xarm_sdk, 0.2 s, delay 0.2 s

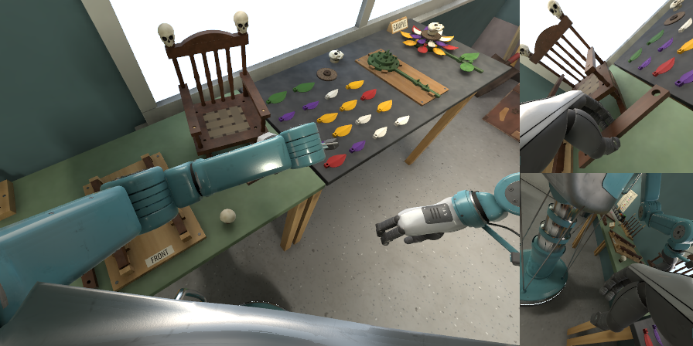R 327 -272 876, 1 1 -100, -2 100 1, 35, tips 15 22 125, 24 72 126, 7 71 126. L 491 21 877, 1 0 -100, -77 -64 -1, 21, tips 15 -27 124, 24 -63 125, 6 -63 125. Base. Camera 122 8 1399, 55 6 -84, 11 -99 0
right.set_servo_cartesian([326.7, -271.9, 875.7, 179.3, 0.6, -178.9])
right.set_gripper_position(306)
right.move_thumb(15.4, 21.9, 124.8)
right.move_index(24.2, 71.6, 125.9)
right.move_middle(6.6, 71.3, 125.8)
left.set_servo_cartesian([491.4, 21.0, 877.3, -179.6, -0.5, -50.0])
left.set_gripper_position(186)
left.move_thumb(15.0, -26.6, 123.7)
left.move_index(23.5, -62.6, 125.1)
left.move_middle(6.1, -62.7, 124.8)
base.move(0.0, 0.0, 0.0)

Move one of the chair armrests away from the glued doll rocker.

right.set_servo_cartesian([326.5, -271.7, 875.5, 179.3, 0.6, -178.9])
right.move_thumb(15.5, 21.7, 124.8)
right.move_index(24.2, 72.1, 125.9)
right.move_middle(6.6, 71.9, 125.7)
left.set_servo_cartesian([491.5, 21.4, 861.2, -179.6, -0.5, -50.0])
left.set_gripper_position(57)
left.move_thumb(16.0, -40.3, 120.0)
left.move_index(22.5, -55.2, 123.0)
left.move_middle(5.5, -56.8, 122.3)
base.move(0.0, 0.1, 0.0)
